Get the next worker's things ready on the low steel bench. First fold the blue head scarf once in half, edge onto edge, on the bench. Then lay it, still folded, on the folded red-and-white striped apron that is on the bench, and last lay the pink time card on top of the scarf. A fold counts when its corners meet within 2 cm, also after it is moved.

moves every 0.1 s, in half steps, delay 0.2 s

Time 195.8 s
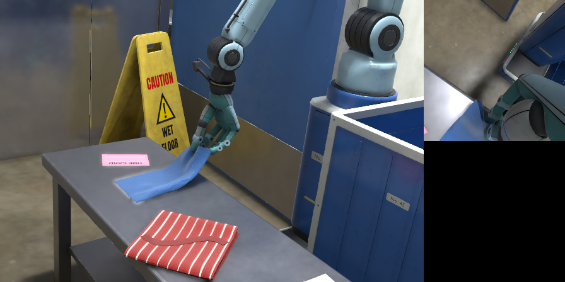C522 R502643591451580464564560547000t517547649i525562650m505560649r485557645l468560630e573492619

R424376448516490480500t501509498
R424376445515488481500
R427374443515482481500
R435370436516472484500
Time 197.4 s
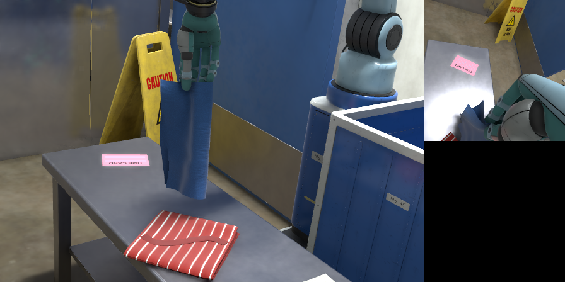C522 R496587541502594467492533594000t517547649i525563650m505560649r485557645l468560630e575480599

R569496399498428499500
R569498399498428499500
R571502400497428501500
R571504400499428502500
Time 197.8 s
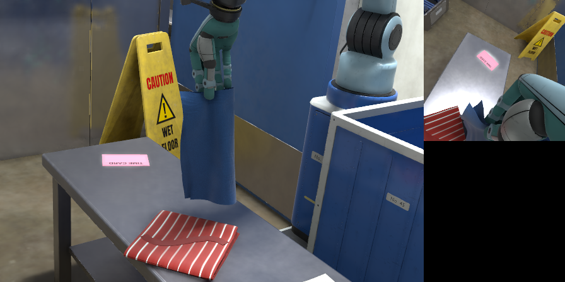C522 R507587526516594470456534584000t517547649i525563650m504560649r485557645l468560630e581479594

R572504399497428501500
R572504399500428500500
R573504397498428499500
R573506397498430499500
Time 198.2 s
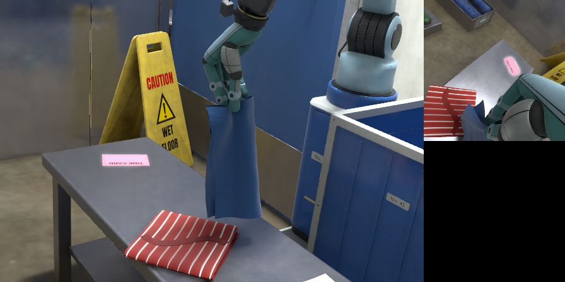C522 R518587512525594477430533563000t517547649i525563650m504560649r485557645l468560630e585479591

R573506397498430499500
R568506404498434499500
R560504415497442501500e518518471
R545502438497456501500
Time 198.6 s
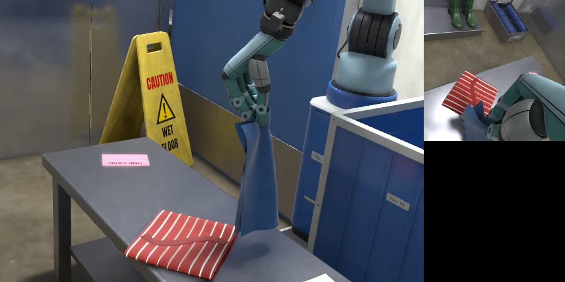C522 R531589495532594490410534528000t517547649i525563650m504560649r485557645l468560630e589481583

R528502463
hold
hold
hold
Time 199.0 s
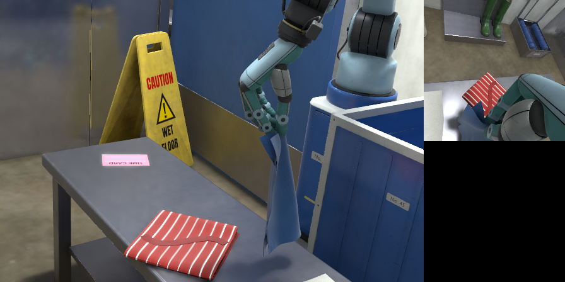C522 R537589487533594496406534510000t517547649i525562650m504560649r485557645l468560630e591483581

hold
hold
hold
hold
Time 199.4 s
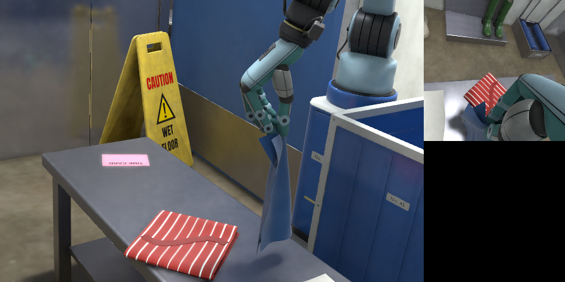C522 R537589487533594496406534510000t517547649i525562650m504560649r485557645l468560630e591483581

hold
hold
hold
hold
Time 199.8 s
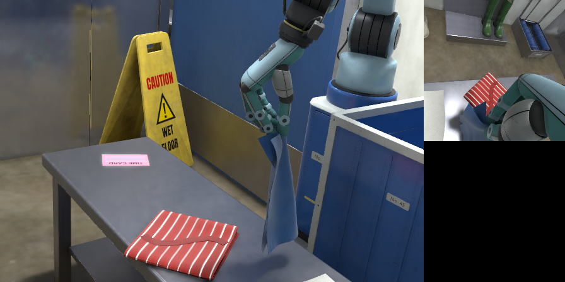C522 R537589487533594496406534510000t517547649i525562650m504560649r485557645l468560630e591483581

hold
hold
hold
hold
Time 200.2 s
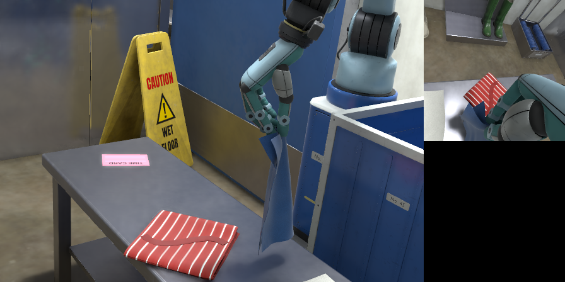C522 R537589487533594496406534510000t517547649i525562650m504560649r485557645l468560630e591483581

hold
hold
hold
hold
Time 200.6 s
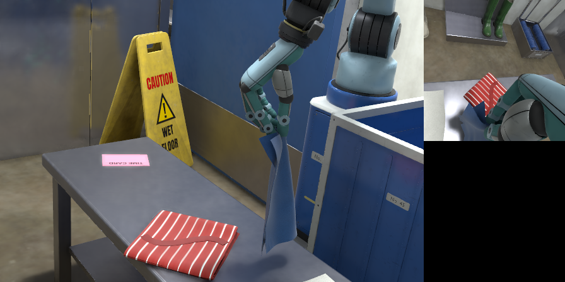C522 R537589487533594496406534510000t517547649i525562650m504560649r485557645l468560630e591483581

hold
hold
hold
hold
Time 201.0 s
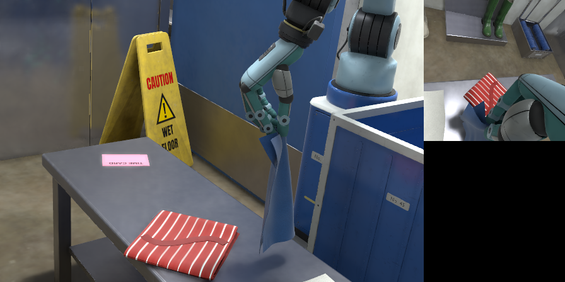C522 R537589487533594496406534510000t517547649i525562650m504560649r485557645l468560630e591483581

hold
hold
hold
hold
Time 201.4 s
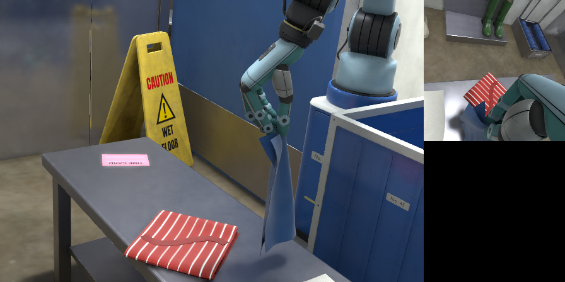C522 R537589487533594496406534510000t517547649i525562650m504560649r485557645l468560630e591483581

hold
hold
hold
hold
hold
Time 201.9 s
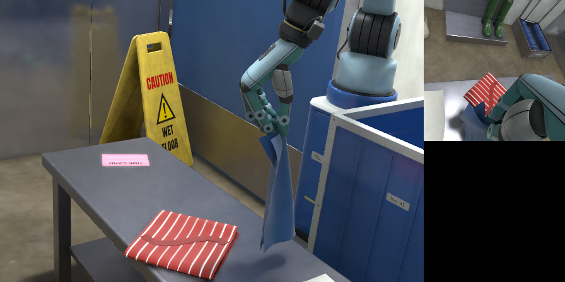C522 R537589487533594496406534510000t517547649i525562650m504560649r485557645l468560630e591483581

R479518505499498497500
R459536513501498496500
R435556521500500493500
R423564525500500490500
R416572527498502489500
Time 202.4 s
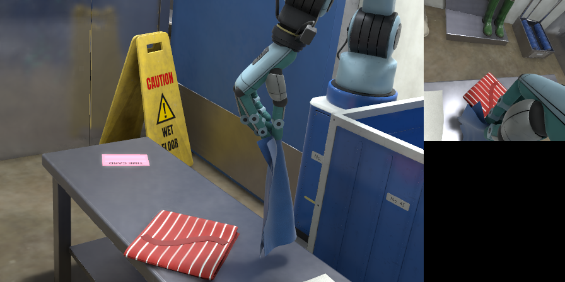C522 R532593488535593496407536509000t517547649i525562650m504560649r485557645l468560630e588485580

R414574531498502489500
R414576531497504486500
R414576531497504486500
R412576529497506483500
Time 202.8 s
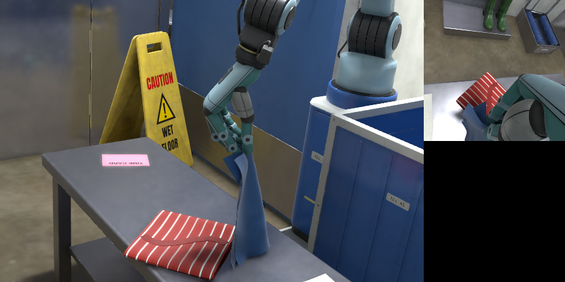C522 R519604493542591495410542510000t517547649i525563650m504560649r485557645l468560630e578491577

R412576529497508483500
R412576529497510483500
R414578531495510482500
R416580530495510482500
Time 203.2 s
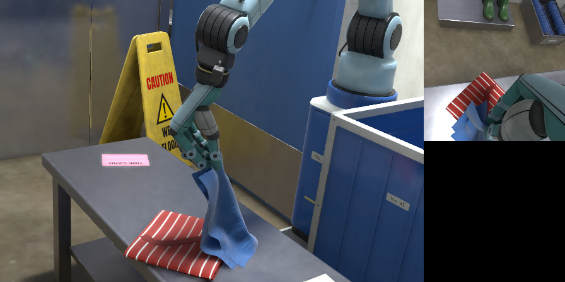C522 R505616497550586492415551513000t517547649i525563650m504560649r485557645l468560630e565500575

R416580530495510482500
R419582530497510483500
R420586528497510483500
R423584527496510485500
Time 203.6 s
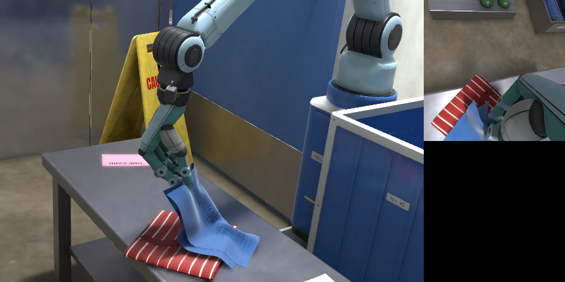C522 R492629501558581488421559516000t517547649i525563650m504560649r485557645l468560630e552512574

R429580526496510485500
R438570523496510488500
R445562520495510489500
R452556518497510491500
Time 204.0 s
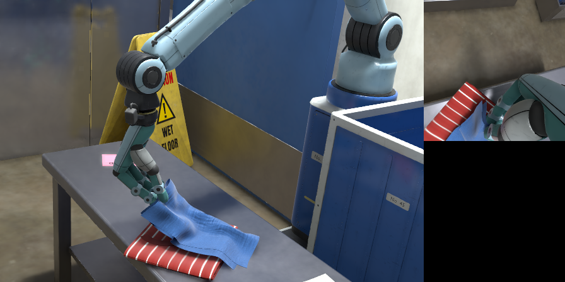C522 R482640505563576484427565519000t517547649i525563650m504560649r485557645l468560630e543522574

R454552517496510492500
R464546514
R470540511499504497500
hold
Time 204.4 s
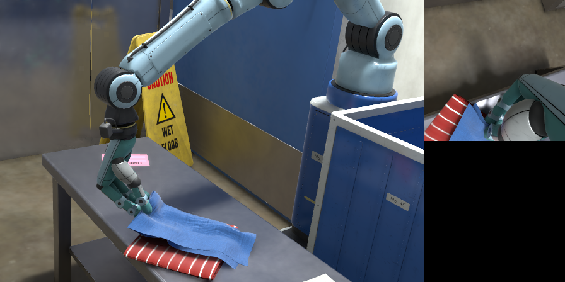C522 R474650508567571479432570521000t517547649i525563650m504560649r485557645l468560630e534535575

R492514502500502500500
hold
hold
hold
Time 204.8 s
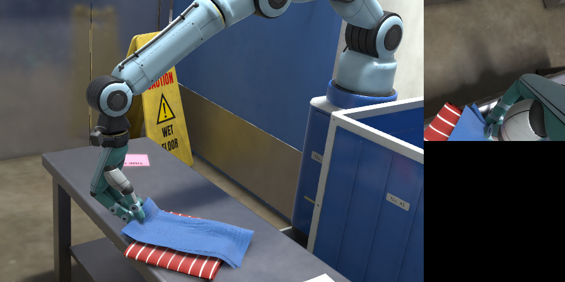C522 R472653508567571478433571522000t517547649i525563650m504560649r485557645l468560630e532538575

hold
hold
R504494501t501506498i500496499m500499500r500502500l499501501
R507490497t501491501i501511502m500514502r500511502l495515504
R507490497t501469501i501531502m500529502r497539503l497536502
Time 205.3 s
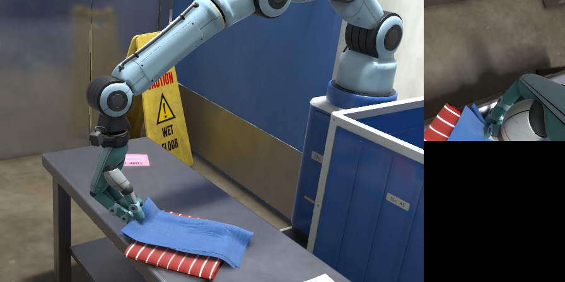C522 R472653508567571478432570522000t517547649i525563650m504561649r485557645l468560630e532538575

R507492497t501461500i500545499m500541500r497548500l500540499
R504494501t500466498i499531498m501529499r501535498l503529496
R502492501i499518497m501516498r503515497l502516496
R493492503i500506498m500509498r503505498l502508497
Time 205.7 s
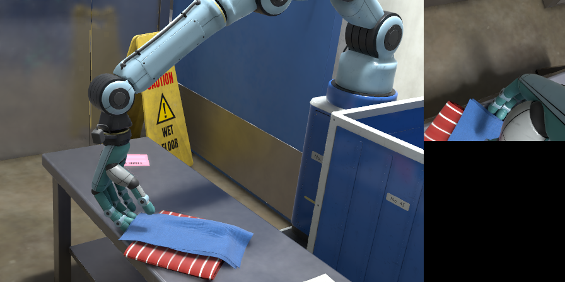C522 R473652508567571478432570522064t518515650i526598652m504596651r482600647l464599632e533537575

R482490505
R469486510r500502500
R458482515m500501500
R458474515
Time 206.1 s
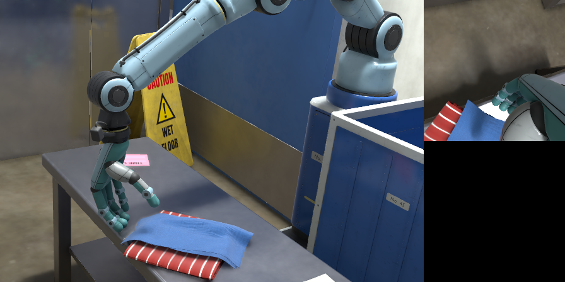C522 R471651508567571478432570522088t518503648i525608649m505608649r485609644l467608629e533536575

R462468513
R469466510
R474468509
R483478508
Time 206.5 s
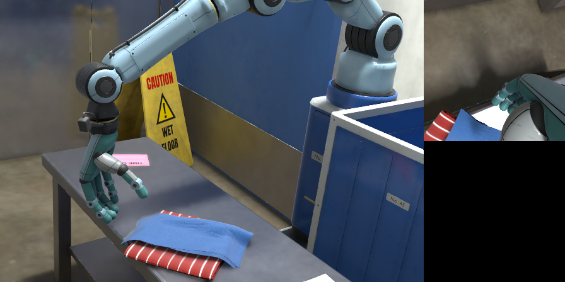C522 R464646511567571478432570522088t518503648i525609649m505609649r485610645l467608629e529537577

R491486503
hold
hold
hold
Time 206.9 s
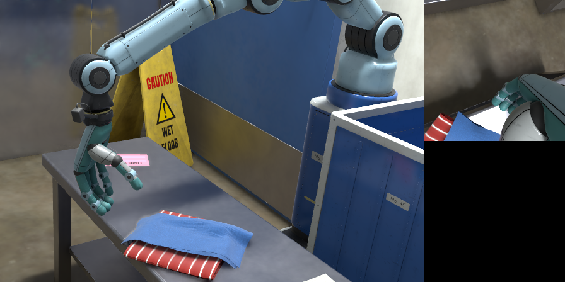C522 R462643511567571478432570522088t518503648i525609649m505609649r485610645l467608629e528537577

R499498530505510503500
R498496564510522510500e517458531
R494494608517538514500
R494492639523550520500
R495492659526558523500
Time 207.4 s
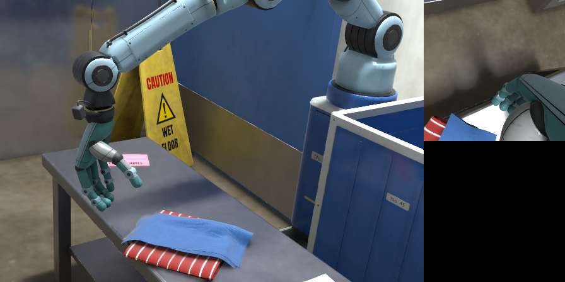C522 R461643517563573475432568528088t518503648i525609649m505609649r485610645l467608629e529535579

R495492671529562525500
R495492674529564525500
R494492675531564526500
R495492674531564526500
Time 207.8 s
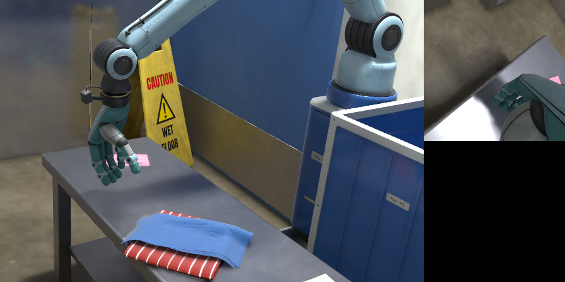C522 R459642541545584469439555557088t518503648i525609649m505609649r485610645l467608629e534521589

R495494674531562526500
R496502669534560525500
R495514664536554525500
R495534649542544524500
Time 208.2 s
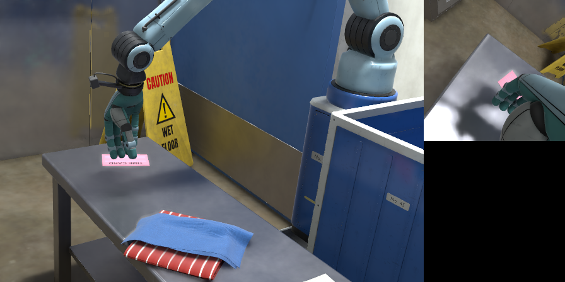C522 R457642568522593470457537583088t518503648i525609649m505609649r485610645l467608629e539512599

R492550635546532522500
R493554609544522518500
R495548586537514513500
R496534555525508510500
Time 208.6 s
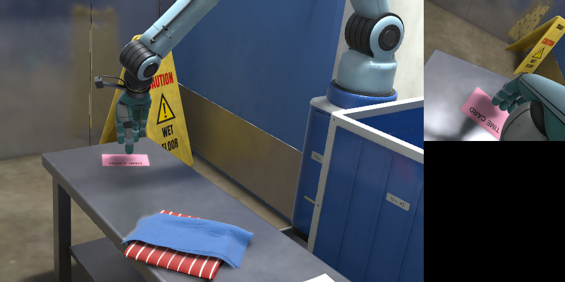C522 R455648595503599490476510597088t518503648i525609649m505609649r485610645l467608629e539515604

hold
hold
hold
hold
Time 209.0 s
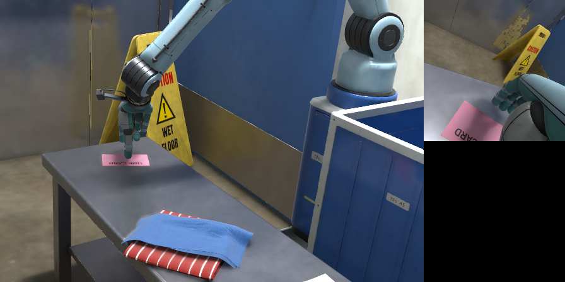C522 R454652602499600500479499598088t518503648i525609649m505609649r485610645l467608629e537520604

hold
R500518500
R500534500
R501540498
R501534498
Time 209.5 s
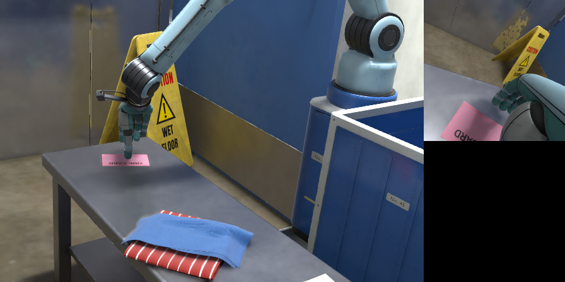C522 R454653602499600501479499598088t518503648i525609649m505609649r485610645l467608629e537520604

R500528500
R500522500
R500514500
hold
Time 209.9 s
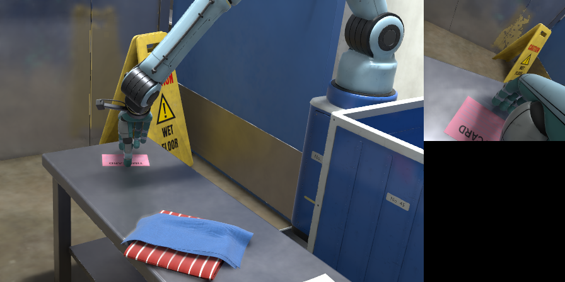C522 R454659602499600501479499598088t518503648i525609649m505609649r485610645l467608629e535524603

hold
hold
Rt500503500i500496500m500496500r500497500l500496501
Rt500505500i500494500m500495500r500496500l500495501
Ri500494500m500495500r500496500
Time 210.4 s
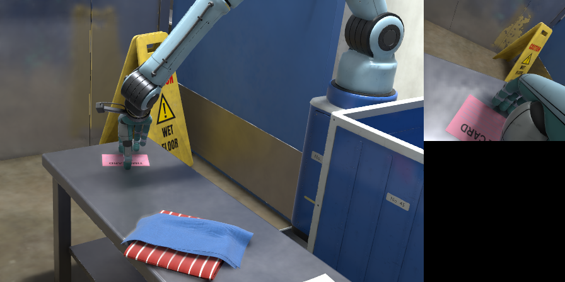C522 R454660602499600501479499598088t518503648i525609649m505609649r485610645l467608629e535525603

Rt500505500i500494500m500495500r500495500l499501499
Rt500505500i500494500m500495500r500495500l499503498
Rt500505500i500494500m500495500r500495500l499504498
Rt500505500i500495500m500495500r500495500l499509498
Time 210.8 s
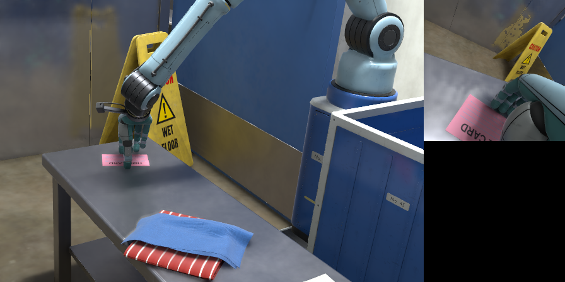C522 R454660602499600501479499598077t518506648i525601649m505603649r485604645l468599632e535525603

Rt500506500i500495500m500495500r500495500
Ri500495500m500495500r500495500
Rt500506500i500495500m500495500r500495500
Rt500506500i500495500m500495500r500495500
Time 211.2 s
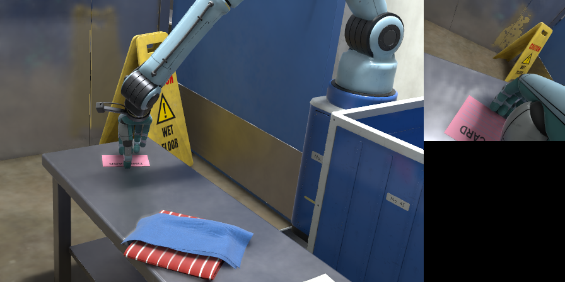C522 R454660602499600501479499598066t517511648i525593649m505596649r485596645l468605630e535525603

Ri500495500m500495500r500495500
Rt500505500i500495500m500495500r500495500
Rt500505500i500495500m500495500r500495500
Rt500505500i500501500m500495500r500495500
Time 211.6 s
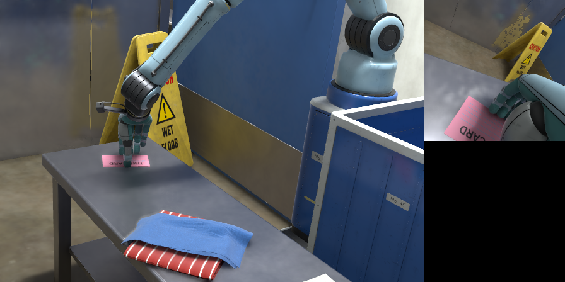C522 R454660602499600501479499598057t517515648i525588649m505591649r485590645l468605630e535525603

Rt500505500m500495500r500495500
Rt501500500m500494500r500495500
Rr500495500
Rm500494499r500494500
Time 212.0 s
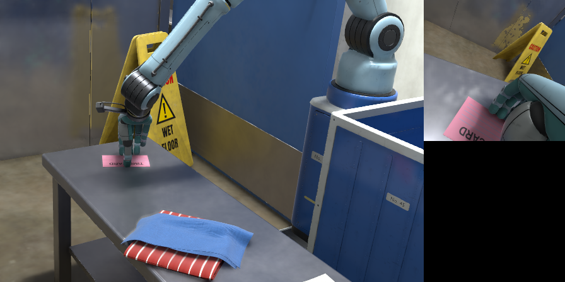C522 R454660602499600501479499598055t517516648i525589649m505590650r485585645l468605630e535525603

Rm500493499r500495500
Rr500494500
Rr500494500
Rm500494499r500494500
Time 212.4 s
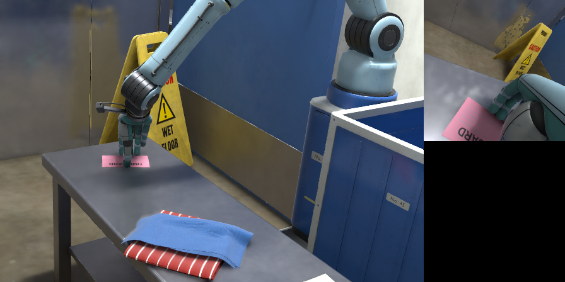C522 R454660602499600501479499598056t519513648i525589649m505586650r485578645l468605630e535525603

Rm500494499r500494500
Rt499503500r500494500
Rm500494499r500494500
Rr500494500
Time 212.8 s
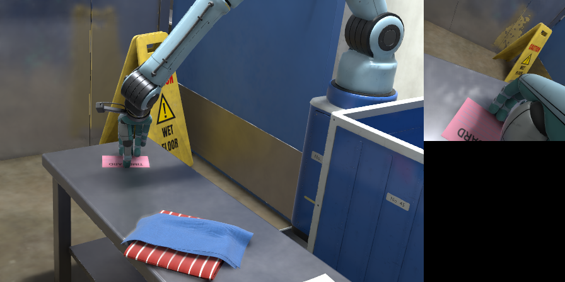C522 R454660602499600501479499598057t519512648i525589649m504585650r486569645l467605630e535525603

Rm500494499r500494500
Rm500493499
hold
hold
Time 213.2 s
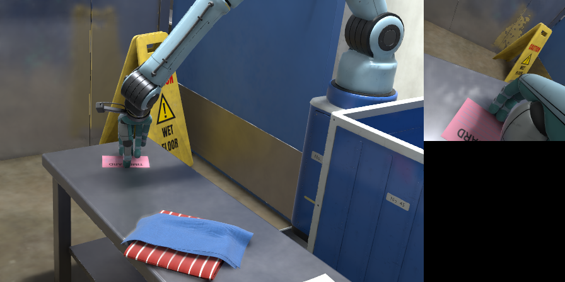C522 R454660602499600501479499598057t519512648i525589649m504584650r486562645l467605630e535525603

Rm501493499
hold
hold
Rm500493499
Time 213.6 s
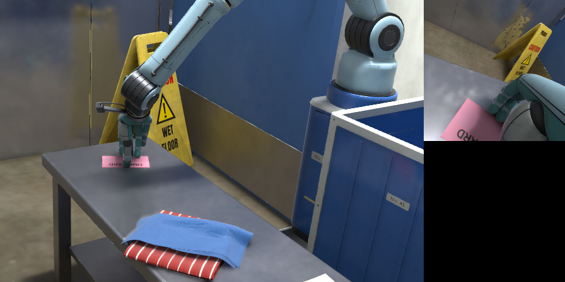C522 R454660602499600501479498598057t519511648i525589649m505583650r486562645l467605630e535525603

Rm500492499
hold
hold
Rm500491498
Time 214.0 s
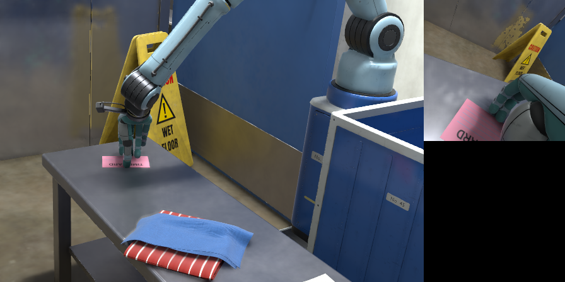C522 R454660602499600501479498598057t518511648i525589649m505583651r486561645l467605630e535525603

Rt499505500
Rt499505500
Rt499505500m501491498
hold
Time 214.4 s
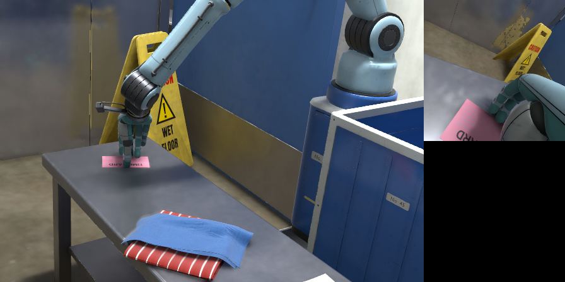C522 R454660602499600501479498598058t518510648i525589649m504582651r486561645l467605630e535525603

Rt499505500
Rt500503500
hold
Rm500492499
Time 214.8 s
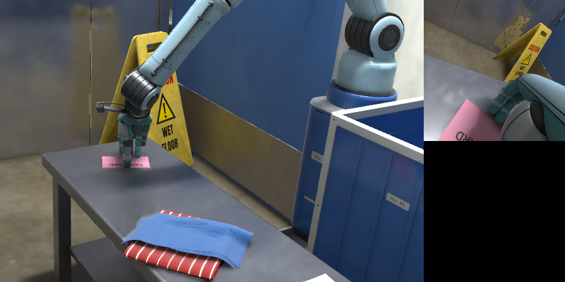C522 R454660602499600501479498598058t518508648i525589649m505580651r486561645l467605630e535525603

Rt499504500m500492499
Rt499504500
Rm500491498
Rt499504500m500491498
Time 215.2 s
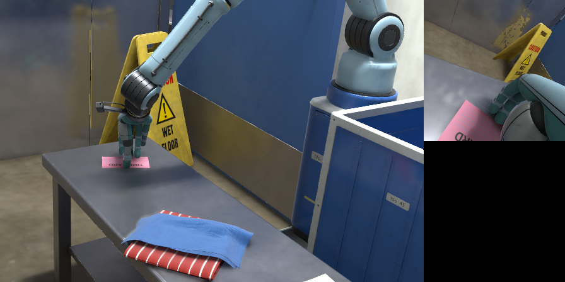C522 R454660602499600501479498598059t519507648i525589649m505579651r486561645l467605630e535525603

Rm500491498
Rm500491498
Rt499505500m500491498
Rt499505500m500490498
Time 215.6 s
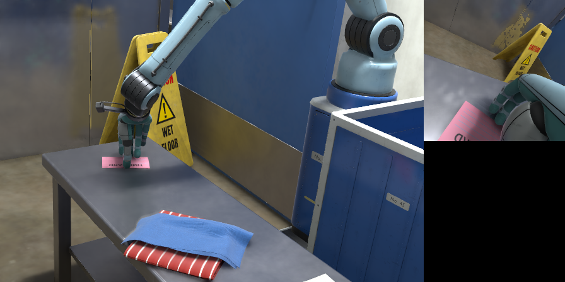C522 R454660602499600501479498598060t519505648i525589649m504577651r486561645l467605630e535525603

hold
Rm501490498
Rt499506500m501490498
Rm501489497
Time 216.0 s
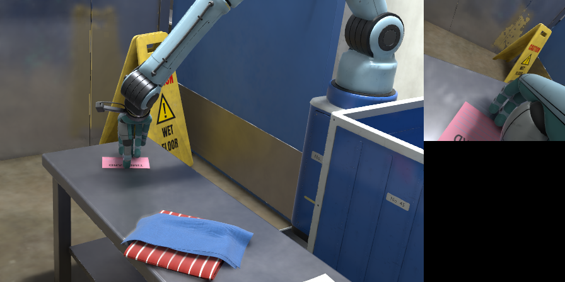C522 R454659602499600501479498598061t519503648i525589649m504575652r486561645l467605630e535525603

hold
Rm500488497
Rt499506500
hold
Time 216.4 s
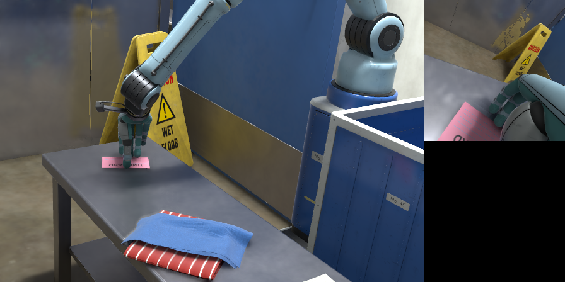C522 R454659602499600501479498598061t519503648i525589649m504574652r486561645l467605630e535525603

Rm501487497
Rt499508500i500499500m501491496r499511500
Rt499511501i500497500
R503502499
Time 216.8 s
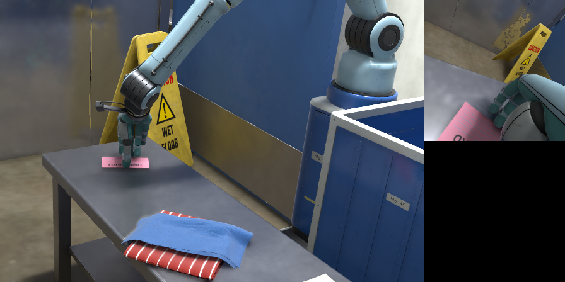C522 R454659602499600502479498598060t520503648i525589649m504573653r486562645l467605630e535525603

R503488499
R506472492
R509452480
R517436461
